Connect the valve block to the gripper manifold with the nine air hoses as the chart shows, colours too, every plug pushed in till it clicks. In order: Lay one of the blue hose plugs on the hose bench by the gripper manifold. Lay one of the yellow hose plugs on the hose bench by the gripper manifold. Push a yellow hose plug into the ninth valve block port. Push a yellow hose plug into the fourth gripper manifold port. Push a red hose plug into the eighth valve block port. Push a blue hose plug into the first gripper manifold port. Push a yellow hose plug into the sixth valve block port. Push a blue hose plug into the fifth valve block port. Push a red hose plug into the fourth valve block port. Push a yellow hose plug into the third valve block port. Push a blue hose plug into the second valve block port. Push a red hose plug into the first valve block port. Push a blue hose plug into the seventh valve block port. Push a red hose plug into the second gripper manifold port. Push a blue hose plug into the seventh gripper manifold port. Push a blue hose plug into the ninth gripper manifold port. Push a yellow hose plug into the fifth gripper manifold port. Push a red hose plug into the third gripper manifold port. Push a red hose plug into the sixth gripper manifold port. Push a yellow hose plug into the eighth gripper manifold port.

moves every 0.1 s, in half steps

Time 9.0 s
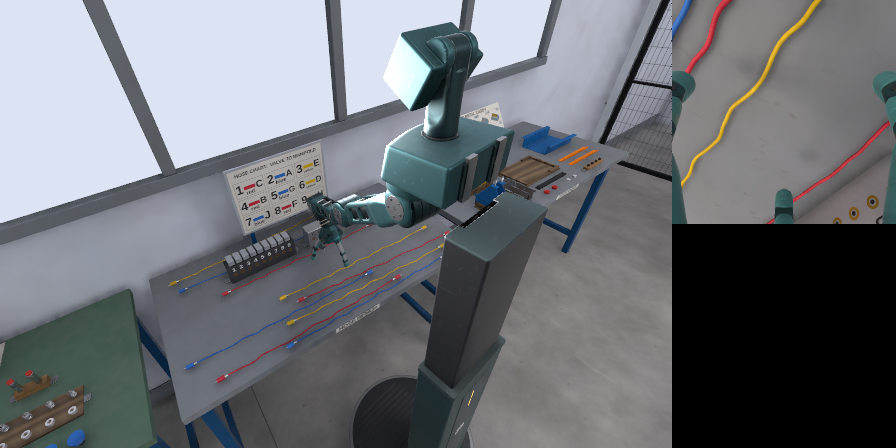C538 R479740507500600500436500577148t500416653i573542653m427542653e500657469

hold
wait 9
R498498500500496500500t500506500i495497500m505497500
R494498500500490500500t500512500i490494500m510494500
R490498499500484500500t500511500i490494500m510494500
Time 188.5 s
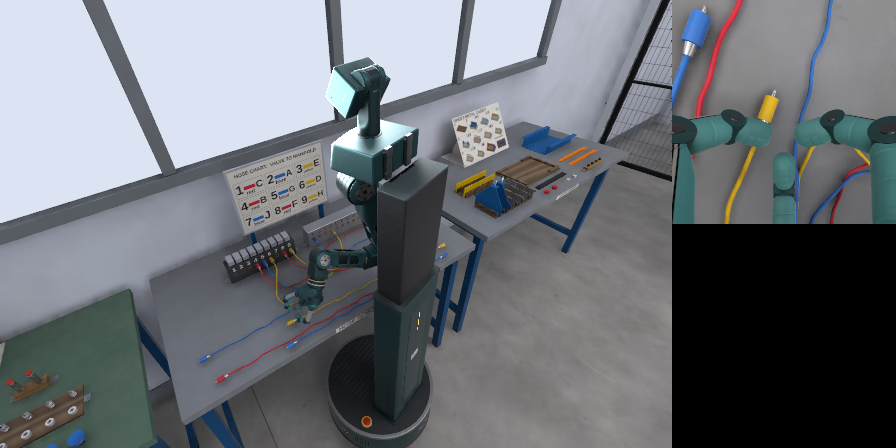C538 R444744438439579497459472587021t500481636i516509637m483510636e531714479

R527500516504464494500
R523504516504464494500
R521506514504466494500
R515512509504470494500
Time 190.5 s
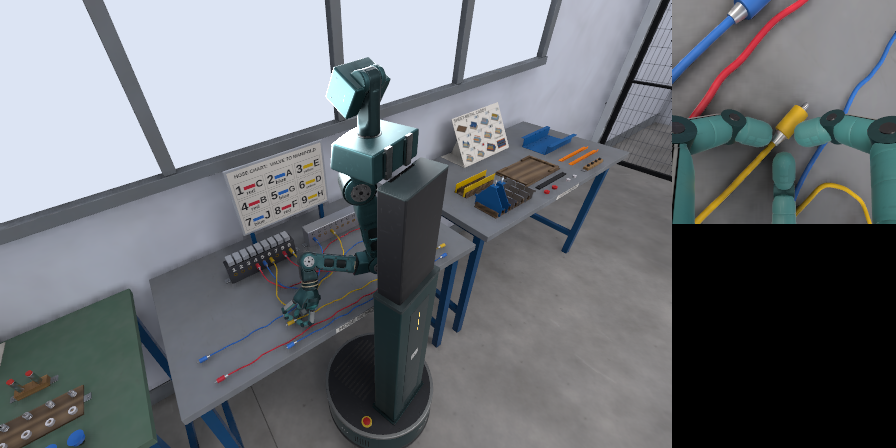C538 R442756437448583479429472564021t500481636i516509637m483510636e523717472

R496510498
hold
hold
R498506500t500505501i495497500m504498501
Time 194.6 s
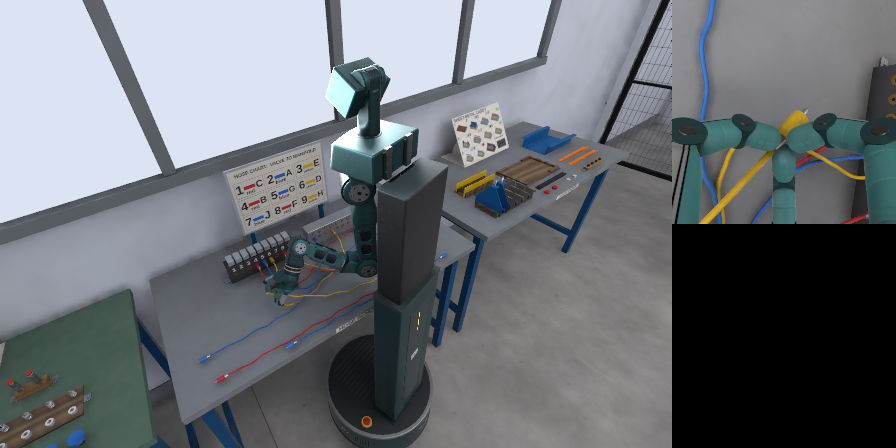C538 R423739457442580516485470594007t500488636i511506634m490506636e512718470

R465492536502536502500
R463494538502536502500
R463496536502536504500
R463496536502536504500
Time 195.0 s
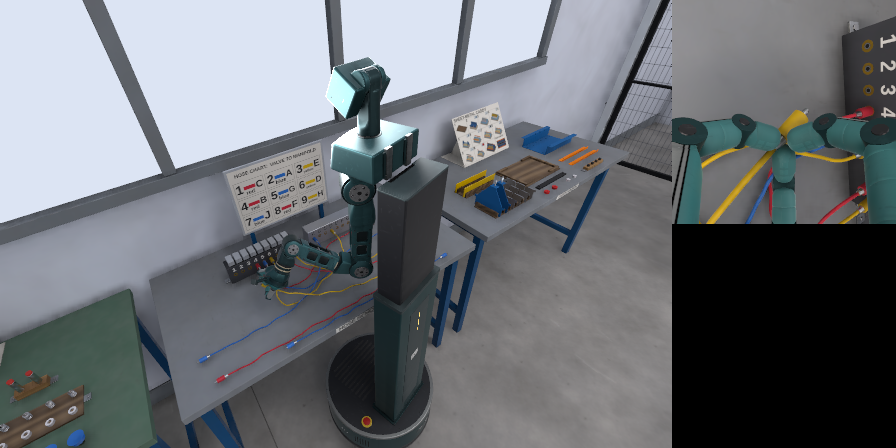C538 R415738466447579532512469594007t500488636i511506634m490506636e505718469

R465500536502536502500
R463502538502536502500
R463504538502536502500t500504498i498499499m505497496
R459510545504536502500
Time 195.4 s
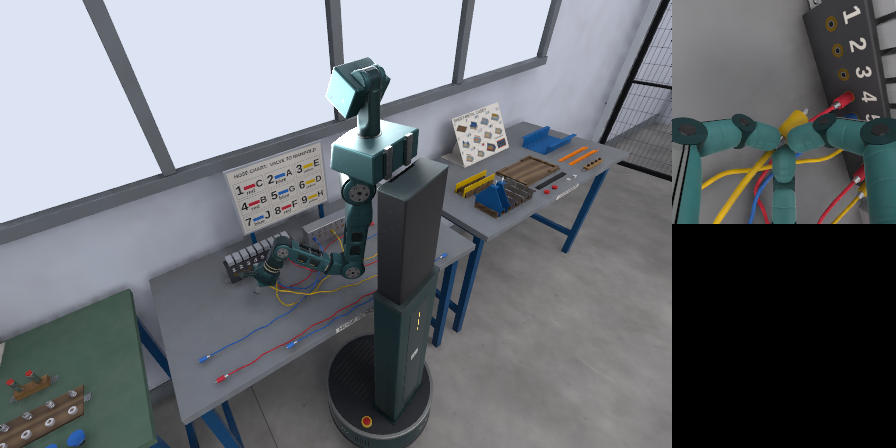C538 R407738474457578546537469587007t500488636i511506634m490506636e497718468

R454520553504534502500t500505497i497498498m506496495
R456526555502526502500t500504498i498499499m506497496
R462528551500516502500t500505497i497498499
R471526542500508502500
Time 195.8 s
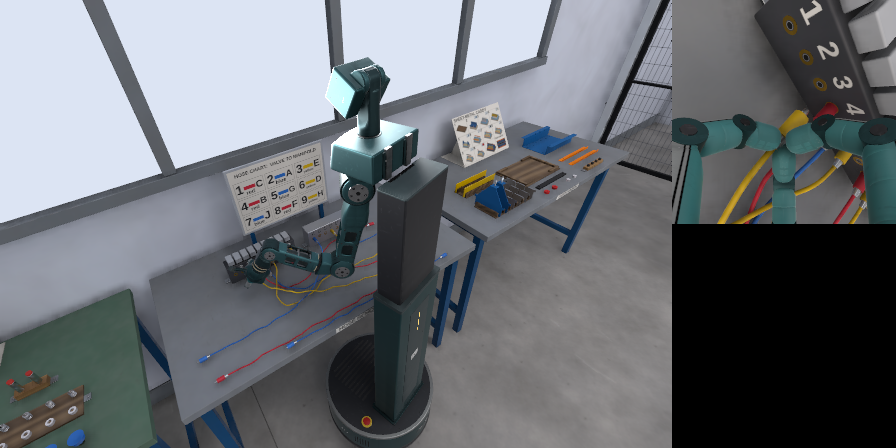C538 R398744486467577555554468577006t500488636i509505633m490506637e489716469

R480520529m507496495
R489512517t500504498i500500501m506496496
Rt500503499i502501502m504497498
Rt500504498m505497497
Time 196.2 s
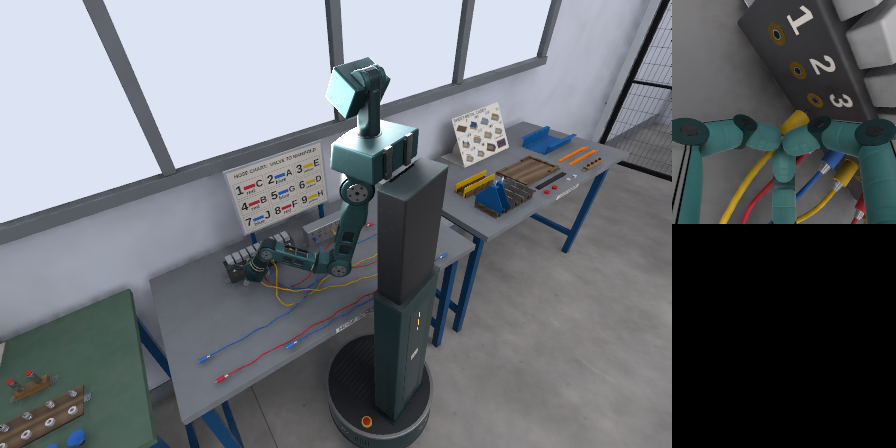C538 R395747490467576556555468577004t500488637i507504633m490506637e487716470

Ri501500501m506497496
hold
R498500502
R495500508502500500500
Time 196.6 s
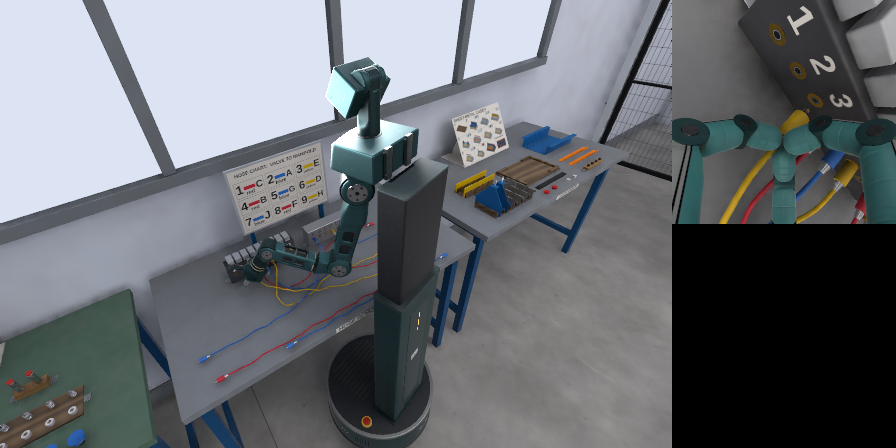C538 R395747490467576555555468577005t500489637i508505633m490506637e487716470

R491500511
R491502513502500502500
R491500513
R491500511
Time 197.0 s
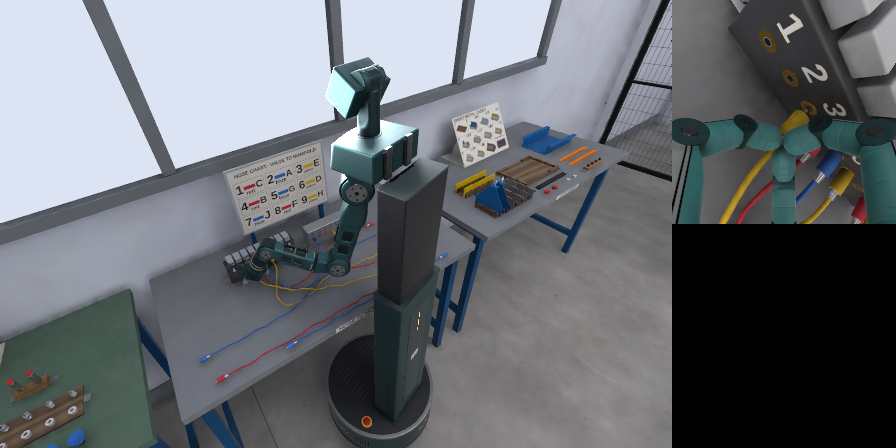C538 R394747493467575556556467576005t500489637i508505633m490506637e486716470

R493500512t500505497
Ri499499500m507496495
hold
R495500508t500506496i498499499m508496494
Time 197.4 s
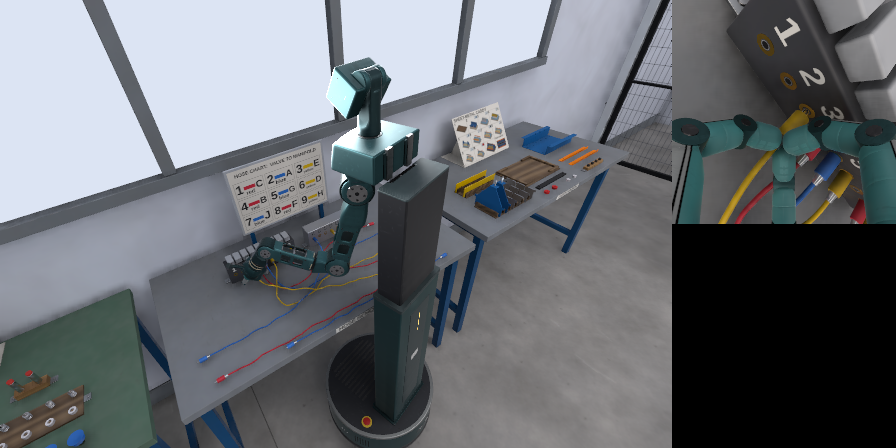C538 R393747493467576556556468577004t500489637i507504633m490506637e485716470

hold
R493500512t500510494i495497496m513493490
R491500515t500515489i489494490m519489483
R488500521t500517487i487493488m521488480
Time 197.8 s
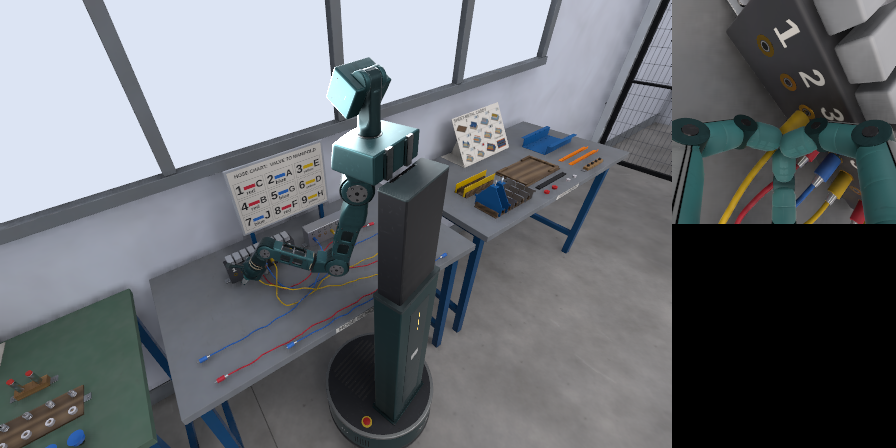C538 R393747493467576556555468577002t500489637i505503632m490506637e485715471

R484500525i488493489m522487480
R484498529
R482498533
R480500533
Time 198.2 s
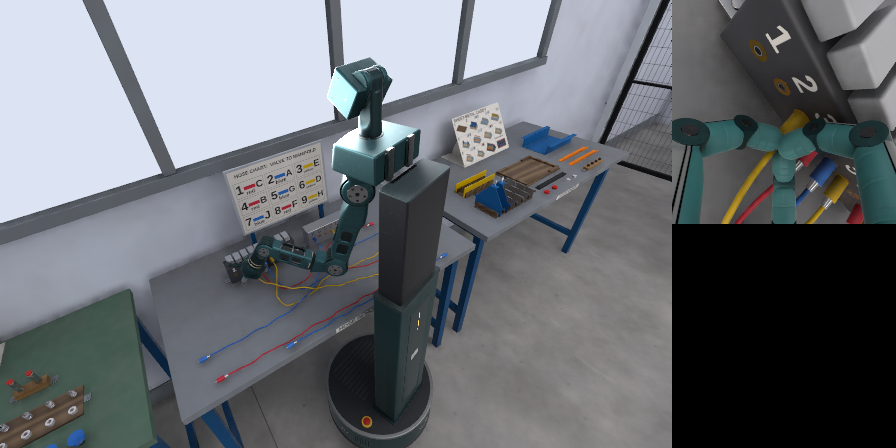C538 R392747494467576556555468577001t500489636i504502631m490506637e484715471

hold
hold
R491500517
R495500508i489494490
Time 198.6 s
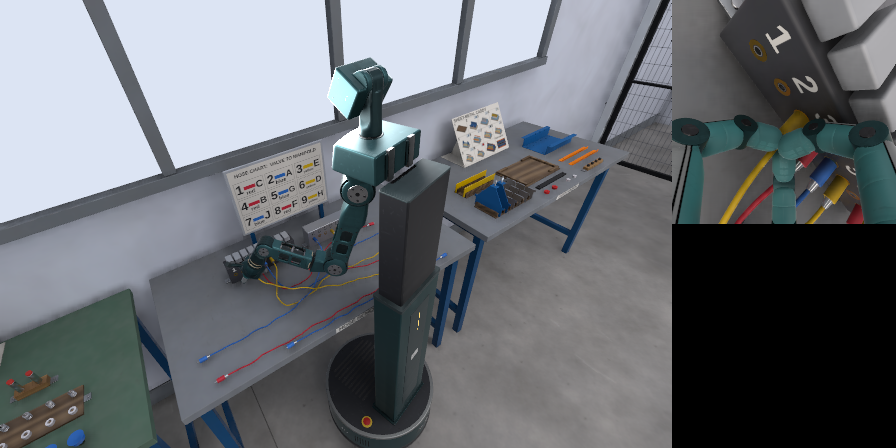C538 R392746495467576556555467577001t500489636i504502631m490506637e484715471

R500500502t500511491i494497494m516491486
R502500496t500501497i504502501m504498495
R505500492t500493500i511507505m495503499
R507498486t500492500i512507504m493504499
